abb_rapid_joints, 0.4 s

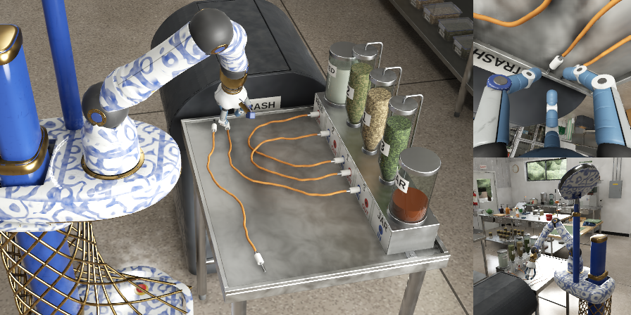R joints 17 46 56 126 -44 20 -118, 363 287 64, -5 41 -91, -99 -11 0, 36, tips 0 -26 147, 23 13 147, -22 13 147. Torso joints 536. Base. Camera 310 -1308 1205, 4 77 -63, 100 -4 2
MoveAbsJ [16.7,45.7,56.4,126.1,-44.4,19.9,-118.4], vmax, fine, tool0;
g_MoveTo 36.1;
Set_thumb [0.0,-26.0,146.9];
Set_index [23.1,12.9,146.5];
Set_middle [-22.4,12.7,146.6];
Set_torso [536.3];
Set_base [0.0,0.0,0.0];

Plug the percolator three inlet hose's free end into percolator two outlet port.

MoveAbsJ [13.9,46.4,52.6,126.5,-45.7,16.7,-116.2], vmax, fine, tool0;
g_MoveTo 35.8;
Set_thumb [0.0,-25.7,147.1];
Set_index [22.9,12.9,146.5];
Set_middle [-23.1,12.9,146.8];
